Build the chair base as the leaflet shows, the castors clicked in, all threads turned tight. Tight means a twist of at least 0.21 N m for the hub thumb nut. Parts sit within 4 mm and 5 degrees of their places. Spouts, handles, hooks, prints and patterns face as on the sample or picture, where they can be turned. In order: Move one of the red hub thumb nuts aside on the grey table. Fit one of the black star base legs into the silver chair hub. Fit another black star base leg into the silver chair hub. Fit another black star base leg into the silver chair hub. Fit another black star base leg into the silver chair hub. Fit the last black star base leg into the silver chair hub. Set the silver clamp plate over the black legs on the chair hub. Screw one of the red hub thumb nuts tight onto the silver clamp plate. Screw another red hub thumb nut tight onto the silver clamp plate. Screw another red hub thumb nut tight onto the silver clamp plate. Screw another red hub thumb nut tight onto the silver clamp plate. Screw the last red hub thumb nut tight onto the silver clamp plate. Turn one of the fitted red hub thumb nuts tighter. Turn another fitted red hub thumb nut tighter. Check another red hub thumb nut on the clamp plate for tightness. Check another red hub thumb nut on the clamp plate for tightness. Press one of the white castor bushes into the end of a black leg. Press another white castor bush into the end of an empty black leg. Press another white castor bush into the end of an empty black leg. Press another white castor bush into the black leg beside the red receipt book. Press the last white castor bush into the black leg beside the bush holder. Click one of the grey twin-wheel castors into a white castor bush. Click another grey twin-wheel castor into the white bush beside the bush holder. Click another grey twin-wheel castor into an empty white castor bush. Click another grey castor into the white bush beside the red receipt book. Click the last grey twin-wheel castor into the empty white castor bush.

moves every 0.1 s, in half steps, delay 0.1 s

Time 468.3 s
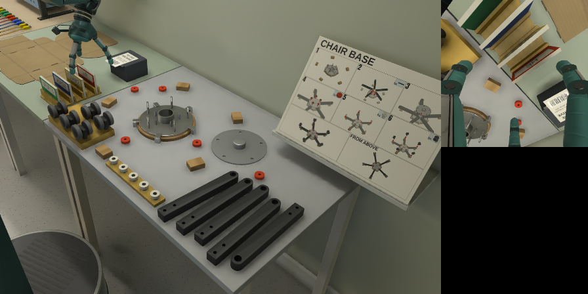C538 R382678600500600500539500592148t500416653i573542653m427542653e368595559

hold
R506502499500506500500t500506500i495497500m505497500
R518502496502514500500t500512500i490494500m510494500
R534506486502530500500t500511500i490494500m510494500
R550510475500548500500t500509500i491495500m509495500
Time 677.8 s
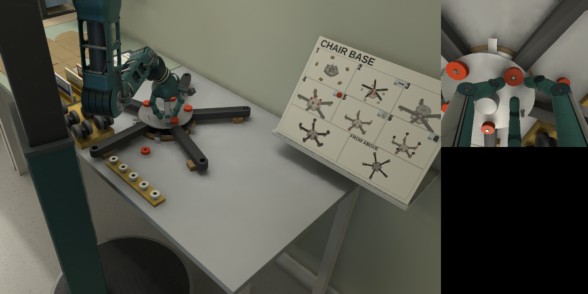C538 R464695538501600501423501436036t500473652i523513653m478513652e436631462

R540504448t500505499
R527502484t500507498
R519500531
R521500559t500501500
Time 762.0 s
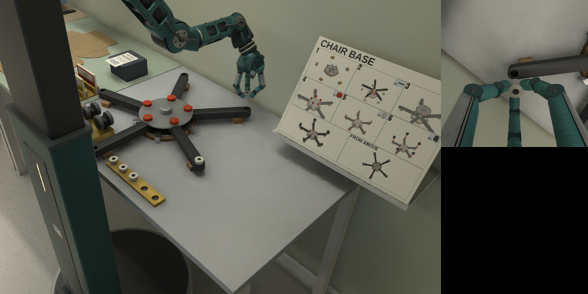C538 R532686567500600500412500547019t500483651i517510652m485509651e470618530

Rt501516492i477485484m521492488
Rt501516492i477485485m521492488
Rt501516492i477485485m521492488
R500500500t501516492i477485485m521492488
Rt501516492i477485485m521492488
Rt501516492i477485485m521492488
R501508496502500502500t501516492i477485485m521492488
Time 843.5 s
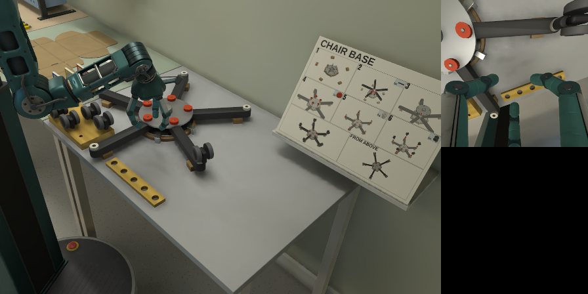C538 R454675503503600497490497401062t500461652i534519652m466520652e392633463

R397500544502488502500
R397500544502486502500i501500500
R397500542502484502500
R397500542500482502500
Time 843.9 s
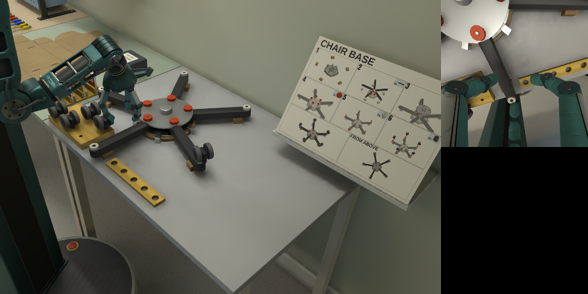C538 R432675513503600498497498400062t500460652i534520652m466520652e381633455

R397500544501480504500
R397502544503480503500
R399500543503480503500
R397500544503480503500
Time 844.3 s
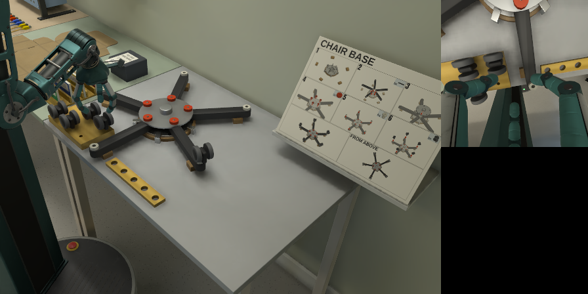C538 R410675522502600499511498401063t500460652i534520652m466520652e381632448

R399504543500482502500
R406516539500486502500
R422530536501490504500
R452538523503494503500
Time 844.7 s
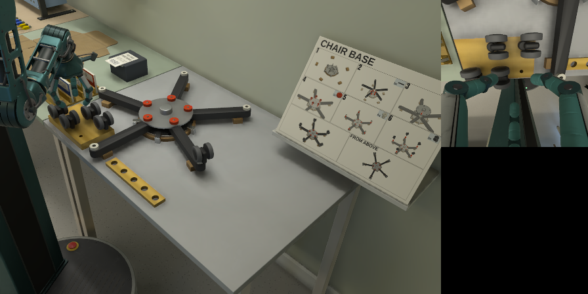C538 R389677530501600499524499403063t500460652i534520652m466520652e387633449

R479538509
R496524499
R500508498500500500500
hold
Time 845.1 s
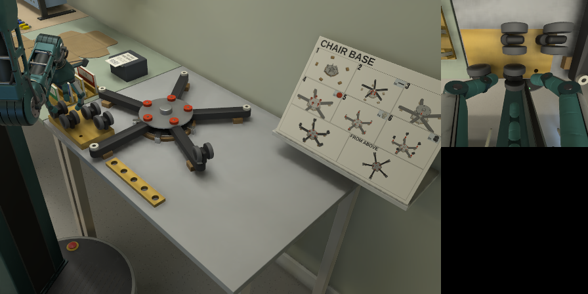C538 R382684533500600500527500404063t500460652i534520652m466520652e388633451

R500500502
R500502502
R500512500
R502522500
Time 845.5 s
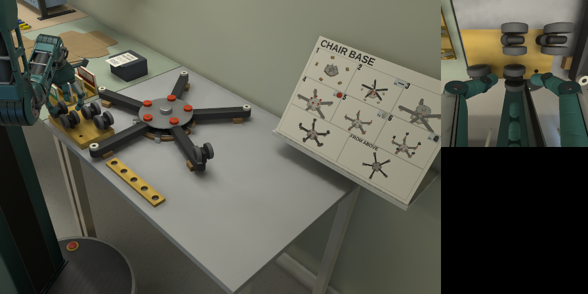C538 R382684534500600500527500404063t500460652i534520652m466520652e388633451

R502536498
R500546500
R500542500
R500530500
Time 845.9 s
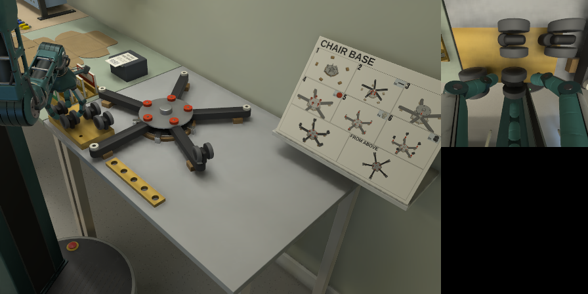C538 R382691533500600500527500404063t500460652i534520652m466520652e388633450

R500514500
R500504500
hold
hold
Rt500505500i496497500m505497500
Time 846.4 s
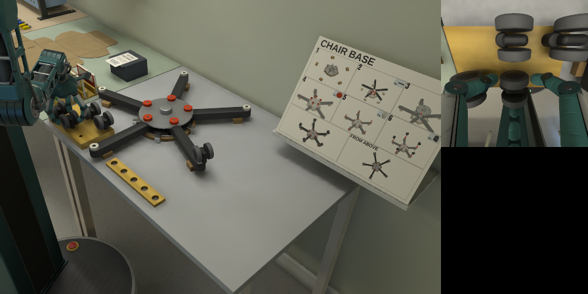C538 R382695533500600500527500404063t500460652i534520652m466520652e388633451

Rt500510500i491495500m510494500
Rt500511500i490494500m510494500
Rt500502500i499500500m501500500
Rt500506497i490494496m509495496
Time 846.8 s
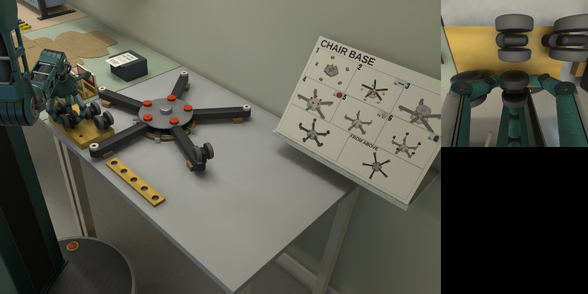C538 R382695533500600500527500404052t500466653i531518653m471517653e388633450

Rt500514495i481489492m518490492
Rt500520492i475485488m524486488
Rt500519493m523487489
Rm520489491
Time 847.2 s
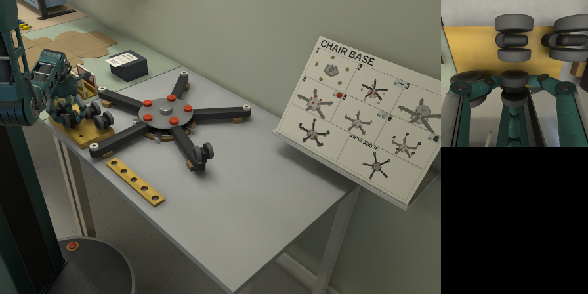C538 R382695533500600500527500404048t500467652i529517652m474515651e388633450

hold
hold
R500486500
R500472500500498500500
R503464495500490500500i478486490m518490492
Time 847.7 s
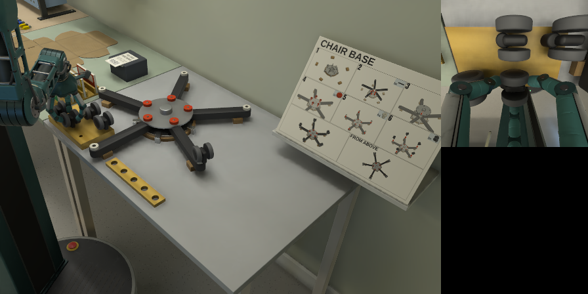C538 R382693533501600500527500404047t500467652i529517652m475514651e388633450

R508464488498478500500i478486490
R516468480498458500500t500513496i482490492m516491492
R522474470498440498500
R526480468500432498500t500511496m512493494
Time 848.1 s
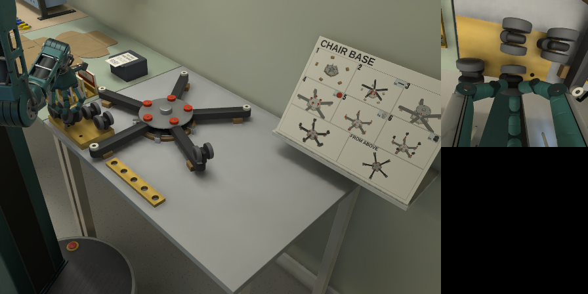C538 R385686530501600500548499412011t500483647i510506645m490506645e387633449

R526484468500430498500t500489507i515509509m485509509
R527490467499430496500
R523494474501444494500
R512498489499470496500
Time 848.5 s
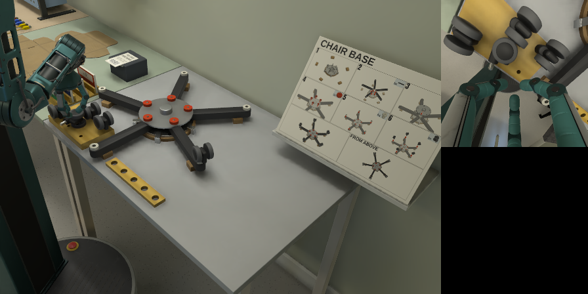C538 R390683523503600501584498446028t500476652i519511651m481511651e385633450

R503500497t500499500
hold
R500500500500500500500
R507500505500498500500t500494500i505503500m494503500
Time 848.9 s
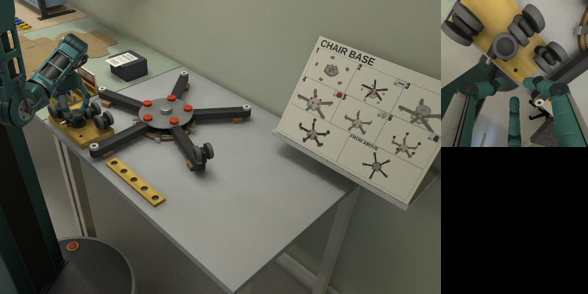C538 R391683522504600501588497453034t500475653i522513652m478513652e385633451

R519500510500494502500t500488500i510506500m490506500
R538502522500490502500t500487500i511507500m488507500
R555502533498484502500
R564502539497478503500
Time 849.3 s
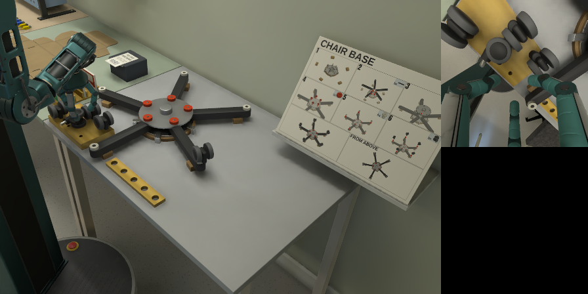C538 R397683525503600501591498458057t500462653i532518652m468518652e386633455

R566502540499476504500
R556502530498480502500
R537500520498484502500
R519500510
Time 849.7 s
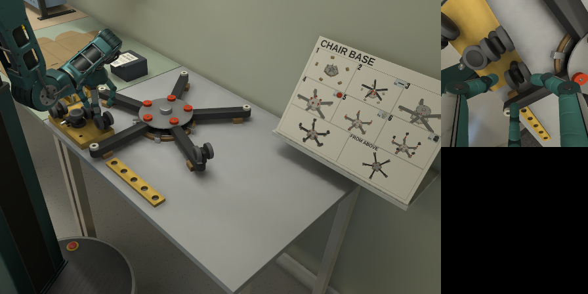C538 R409684533500600500596500473063t500460653i534520652m465520652e393633469

hold
hold
R498510500500500498500
R498522500
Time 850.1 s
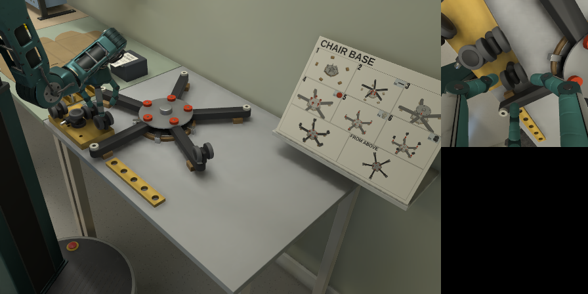C538 R410684534500600500597500475063t500460653i534520652m465520652e395632472

R500538500
R500548500
R500542500
R500530500
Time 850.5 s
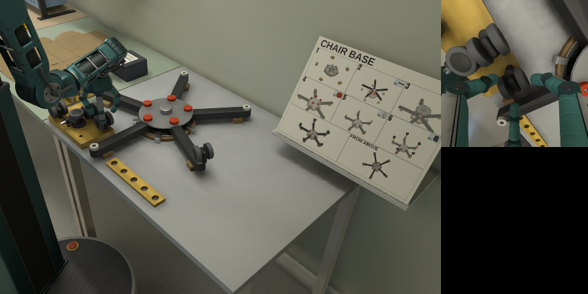C538 R410692534500600500597500475063t500460653i534520652m465520652e395632472

R500514500
R500504500
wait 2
Rt500506500i495497500m505497500
Rt500511500i490494500m510494500
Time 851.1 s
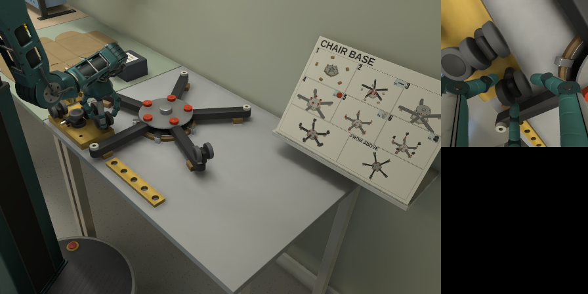C538 R410695534500600500597500475063t500461653i534520652m465520652e395632472

Rt500512500i490494500m510494500
Rt500503499i497498499m504498499
Rt500510496i490494495m514492494
Rt500517492i481489490m523487489
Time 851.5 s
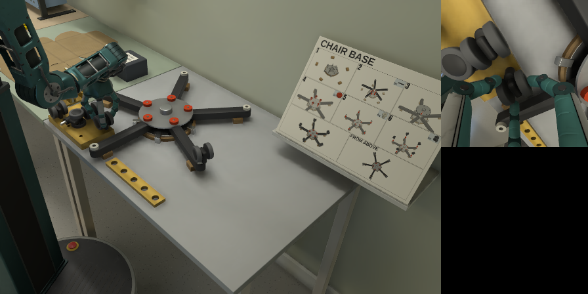C538 R410695534500600500597500475052t500466653i528516653m469518653e395632472

Rt500520492i478488489m525485488
Ri480488491
hold
hold
hold
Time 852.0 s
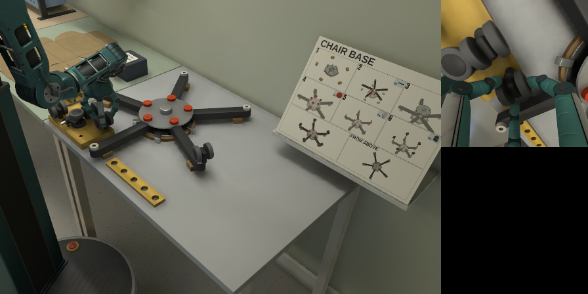C538 R410695534500600500597500475049t500467652i526515651m470517652e395632472

hold
hold
R500498502
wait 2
Rm524485489
R502498502m524485489
R502486500m524485489
R500470500m524484489
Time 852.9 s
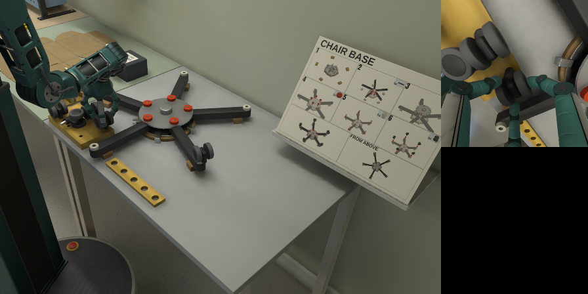C538 R410695534500600500597500475049t500467652i526515651m470517652e395632473

R500458500m524484489
R500450500m523484489
R499436494500506498500m523484489
R498426484500516498500m523484489
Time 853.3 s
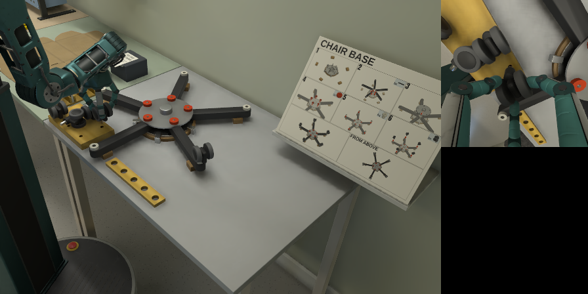C538 R411685534500600500597500475049t500467652i526515651m470517652e395632472

R496442466500538500500m523484489
R495468452498556500500i481489492m523484489
R494488444496566501500m523484489
R495498442498568498500m523484489
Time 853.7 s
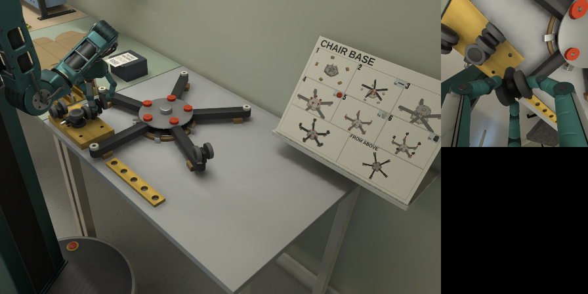C538 R410674526501600499584499446049t500467652i526515651m470517652e391633465

R496502444498568498500m523483489
R496502446498566500500m523483489
R496500448498566500500m523483489
R496500448496566501500m523483489
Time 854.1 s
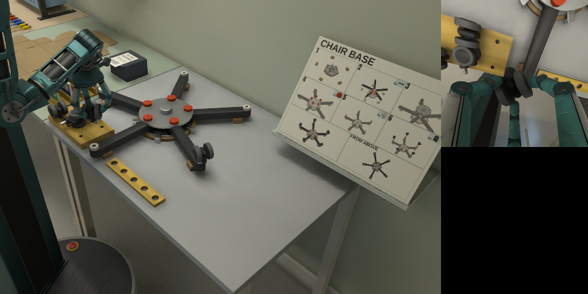C538 R409675514499600497548498412049t500467652i526515651m470517652e380632451

R494500448496566501500m523483489
R494500448498566500500m523483489
R497500451498564500500m523483489
R497502458498558502500m523483489
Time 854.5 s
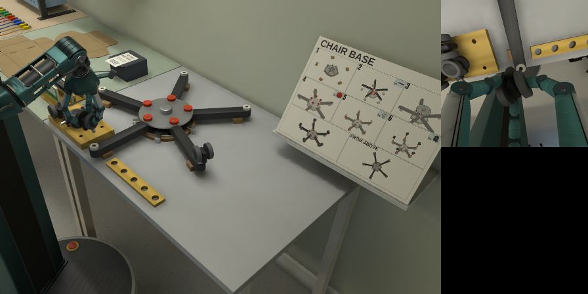C538 R408675503497600496501496400049t500467652i526515651m470517652e370628439

R497512470500540500500m523483489
R498520484500520500500m523482488
R501516494500508500500m523482488
Rm523482488
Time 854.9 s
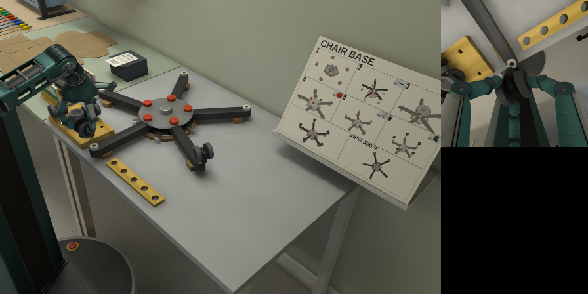C538 R407677498495600497476496403049t500467652i526515651m470517652e364624432

Rm523482488
Ri481490492m522482488
Rm523482488
Rm522482488
Rm522482488
R500500500m522482488
Rm522482488
Rm522482488
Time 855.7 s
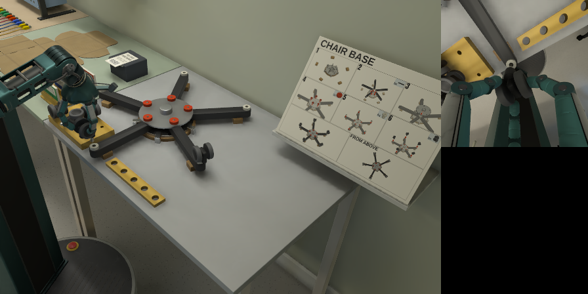C538 R407678498495600497475496403049t500467652i526515651m470517652e363624432

R500500498m523482488
Rt499520492m523482488
Ri482490493m523481488
R498500500i482490493m523481488
Ri482490493m523481488
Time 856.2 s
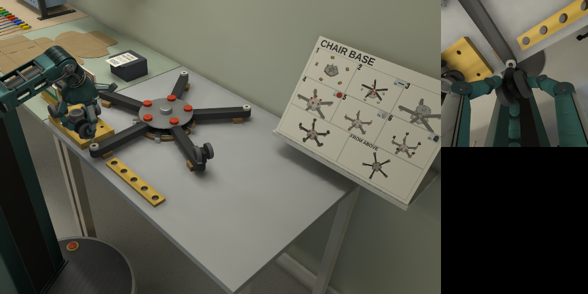C538 R407678497495600497475496403049t500467652i526515651m470517652e363624432

Rm523481488
R502504500m523481488
R506510501i482490493m523481488
R508514500500502502500i482490493m523481488
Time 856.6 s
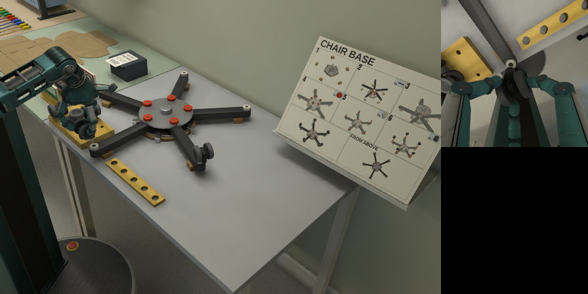C538 R407679497495600497475496403049t500467652i527515651m470517652e363624432

R504516501i482490493m523481488
R500516500500500500500i482490493m523481488
R500514500i482490493m523481488
R500510500m523481488
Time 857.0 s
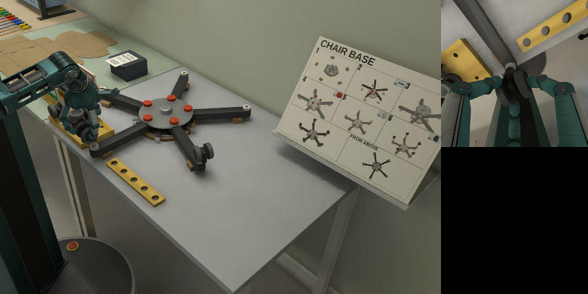C538 R408682498494600497475496403049t500467652i527515652m470517652e363624433

R500504500i483490493m523481488
Rt499520492m523481488
Rt499520492m523481488
Rt499520492m523481488
R498502500t499529487i472484485m533475479
R497506503t499532484i468482481m537473474
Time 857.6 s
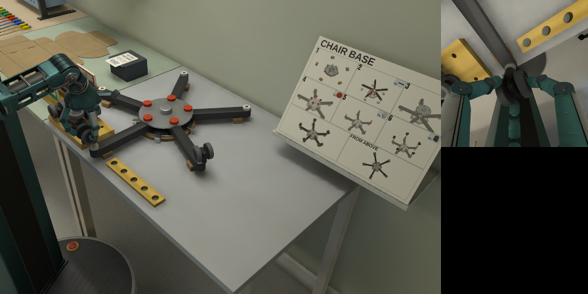C538 R408683498494600497475496403049t500467652i527515652m470517652e363624433

R497510503t499533484i468482481m537473474
R495510505m537473474
R495506505m537473474
R495502505m537473474
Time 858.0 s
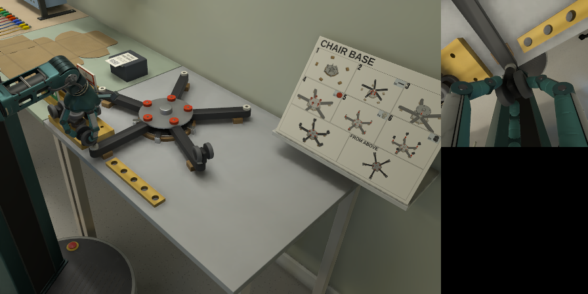C538 R407685498494600497475496403047t500468652i526515651m471517652e364624432

R497502505t500523488i475485483m531482481
hold
hold
hold
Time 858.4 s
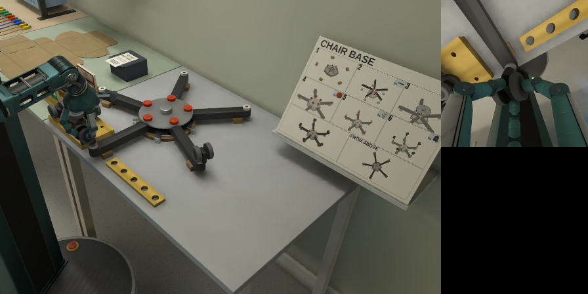C538 R407685499494600497475496403032t500475650i518510648m476514649e365625431

R498502502
R497502505
hold
hold
hold
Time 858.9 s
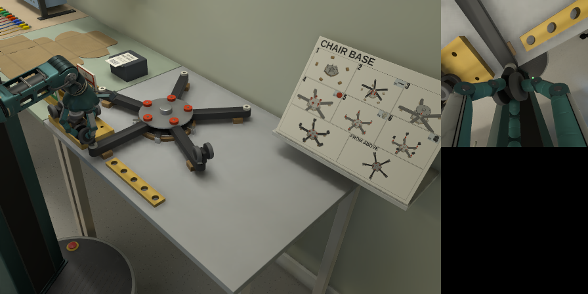C538 R406685499494600497475496403032t500475650i518510648m477514649e365625431

R507508494507498511500
R512510489515496519500
R511508493513498513500
hold
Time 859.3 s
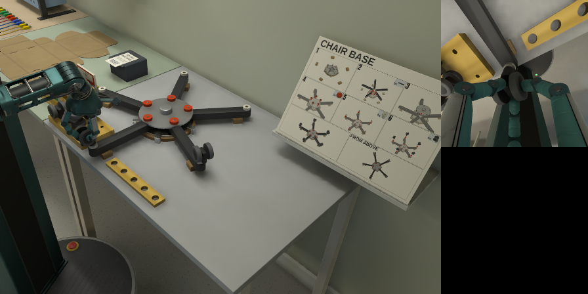C538 R407686498486599504476500403031t500475649i517510648m477513649e360625437

hold
R504502501500500500500
R504502501
R504502501500500500500
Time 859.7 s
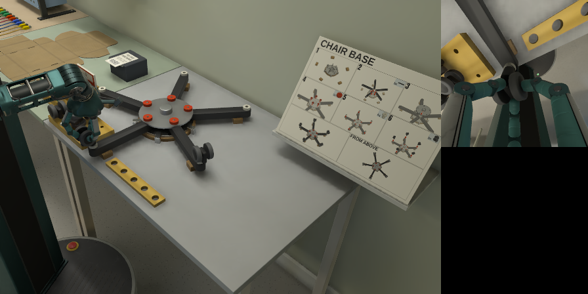C538 R408686498484599504476500403031t500475649i517510648m477513649e358625440

hold
hold
hold
hold
